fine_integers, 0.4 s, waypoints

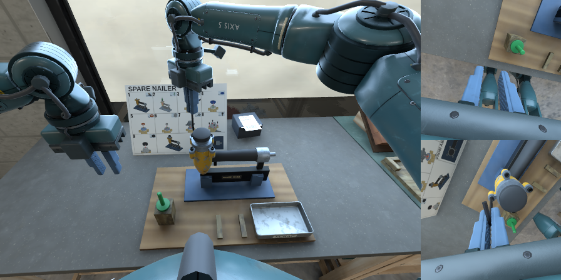R 536 23 326, -1 1 -100, -73 -69 0, 4. L 367 201 290, 1 -1 -100, 0 -100 1, 24. Base. Head -3 42. Camera 113 -4 592, 74 -4 -67, -5 -100 0
53560,2343,32644,-28823,12453,174,431,36673,20117,28989,31330,65,93,2371,0,0,0,-523,7388

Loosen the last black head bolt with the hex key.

54282,849,32860,-20683,23683,124,36,36636,20084,29003,31330,65,94,2371,-62,26,2,-524,7388
